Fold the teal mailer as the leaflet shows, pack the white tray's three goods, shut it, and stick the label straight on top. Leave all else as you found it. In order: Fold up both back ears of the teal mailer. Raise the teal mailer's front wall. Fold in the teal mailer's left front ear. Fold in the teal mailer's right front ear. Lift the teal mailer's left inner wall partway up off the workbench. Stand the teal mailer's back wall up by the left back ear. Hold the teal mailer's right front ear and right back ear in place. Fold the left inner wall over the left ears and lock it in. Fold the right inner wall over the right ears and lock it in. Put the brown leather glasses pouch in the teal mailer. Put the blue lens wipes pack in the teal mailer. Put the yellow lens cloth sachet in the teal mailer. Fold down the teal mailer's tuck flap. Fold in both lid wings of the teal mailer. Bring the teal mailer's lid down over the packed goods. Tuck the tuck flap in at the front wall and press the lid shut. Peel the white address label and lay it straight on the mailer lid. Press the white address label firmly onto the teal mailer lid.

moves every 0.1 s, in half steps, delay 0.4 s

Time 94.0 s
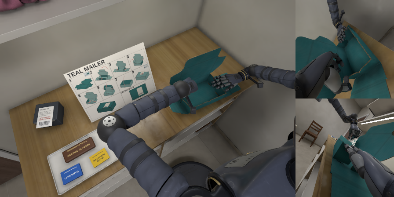C560 R611718385443579476426438474031t555604575i527645595m504654602r482645598l460623585e670648348 L548689364481593533413500451020t517477608i516428611m506457577r490459566l479462559e470633294

Lt498503499m500490499r501480498l499474496
Lr501494499l501492497
Ri500499501 L494488498500500496500t499491501i500510501m500507500r500507499l502518505
Rl500493508 L486464491503500490500t499484501i500512501m500511500r500511500l500507503
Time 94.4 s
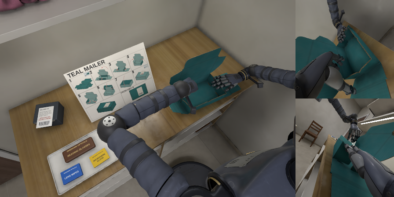C560 R611718385443579476426438474030t555604575i527644597m504654602r482645598l460623585e670648348 L548689364481593533413500451093t517509624i520398625m504404626r486414623l474427609e470633294

L477456487505498482500i500512500m500511500r500511500l500507503
L469472480507496472500t500488500i500509499m500511500r500512500l500506500
L463488478510494468500t500488500i500510500m500512500r500512500l500515501
L461494478510494466500t500486500i500512500m500512500r500511500l500513500
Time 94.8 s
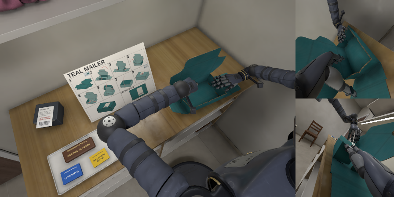C560 R611718385443579476426438474030t555604575i527643597m504654602r482645598l460623585e670648348 L548688364482593533413501451096t516510624i521397625m504396626r488396622l472403606e469632293

Rl500492508 L463494478510494466500t500488500i501512500m500512500r500512500l500510500
L463494476510494466500t500490500i501512500m500512500r500512500l500505500
L463494474510494466500t501500500i500503500m500505500r500507500l500499500
Rl500493507 L461494474510496466500t501491498i500505499m500503499r500506500l500501500
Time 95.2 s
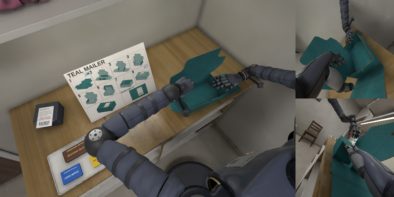C560 R611718385443579476426438474030t555604575i527643597m504654602r482645598l460623585e670648348 L542681360498593538416519449065t515492624i520413625m504411626r488412622l472418609e460634281

L467496476510496468500t500499500i500504500m500504500e476454457
Rl500494506 L467496482510494470500t499497500m500505500r500503500e481424481
L469496484507494472500t500493499i500504500m500503500e486420491
L463496484510494470500t502475493i499512497m501507498e493450488
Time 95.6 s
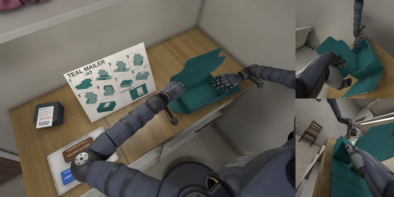C560 R611718385443578476426438474030t555604575i527643597m504654602r482645598l460623585e670648348 L535679354519587545426544448039t515480625i521426625m504425626r488426622l472426609e453638264

L465498478510496468500t500496499i500503499m500502499e493486476
Ri500500501l500493507 L469504476508496468500t499507502i500497501m500500501e495508476
L475514483507496472500m500498501
L484532491505498484500
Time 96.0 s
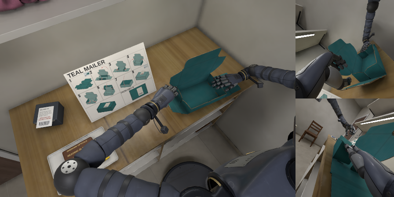C560 R611718385443579476426438474030t555604575i527643597m504654602r482645598l460623585e670648348 L528678350536577553441562449032t515476624i521430625m504429625r488429622l472427609e448625258

Ri500499501 L494546496
Ri500498502 L498534500
Ri500498503
Rl499494505
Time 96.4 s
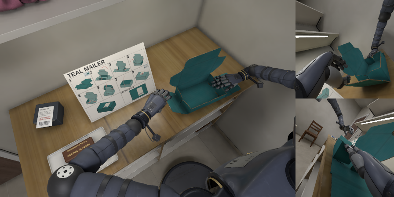C560 R610718385443579476426438474031t555604575i527645595m504654602r482645598l460623586e670648348 L522678345550563559458578453028t515474624i521431625m504431625r488429622l472427609e447625253

Ri501499501
hold
Ri501499501l499493507
Ri501500499l499493507
